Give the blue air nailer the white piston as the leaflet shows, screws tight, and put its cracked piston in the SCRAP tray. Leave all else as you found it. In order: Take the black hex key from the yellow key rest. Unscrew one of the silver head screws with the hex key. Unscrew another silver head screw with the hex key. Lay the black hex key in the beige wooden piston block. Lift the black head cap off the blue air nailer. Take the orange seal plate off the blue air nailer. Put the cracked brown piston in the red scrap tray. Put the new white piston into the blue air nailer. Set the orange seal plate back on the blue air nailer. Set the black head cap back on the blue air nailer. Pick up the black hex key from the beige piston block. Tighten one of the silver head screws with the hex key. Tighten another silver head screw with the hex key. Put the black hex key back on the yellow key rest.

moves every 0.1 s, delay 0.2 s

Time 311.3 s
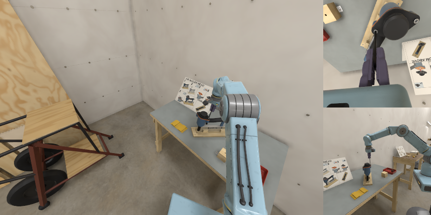C538 R588620397500600500430500571004e564554321

R496500500500444501500
R497500499500444501500
R497500498500444500500
R497499497500444500500
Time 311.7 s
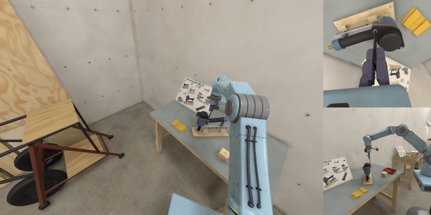C538 R587621397500600500400500495004e569554319

R498499498500446501500
R500500497500446501500
R499501497500446501500
R499500497500447501500
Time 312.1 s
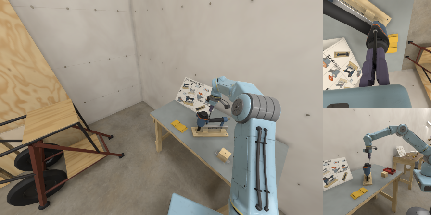C538 R586620396500600500437500423004e574553317

R501500497500447501500
R502500497500452501500
R501500498500468501500
R500501499500483501500
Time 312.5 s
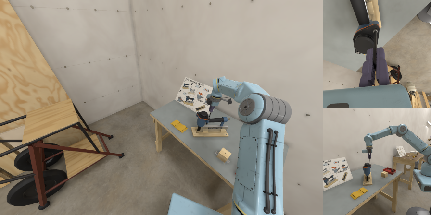C538 R586620395500600500512500401004e579552315

R500502499500493500500
R501503500
R500503500
R500504500
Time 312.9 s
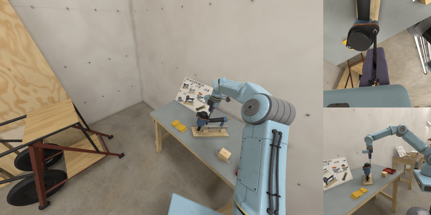C538 R586621394500600500535500406004e581553315

hold
hold
R499503501500522500500
R499503503500545500500
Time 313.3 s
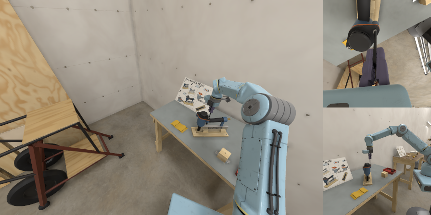C538 R586621394500600500535500406004e581553315

R499503504499554500500
R500503504499556500500
R500503503500556499500
R501503503500557498500
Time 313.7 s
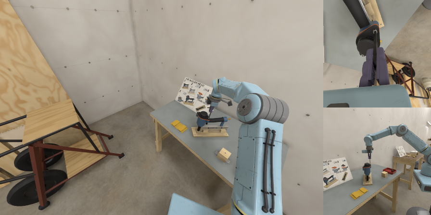C538 R586621395499600500474500404004e578553316

R502503503499557499500
R503503503499557499500
R503503502500556499500
R503503501500557499500
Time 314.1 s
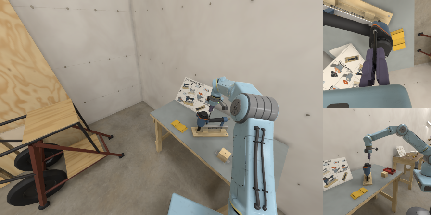C538 R586621397499600500406499465004e572554319

R504503501499557499500
R504503500499556499500
R503503499499557499500
R503503498499557499500e484503505
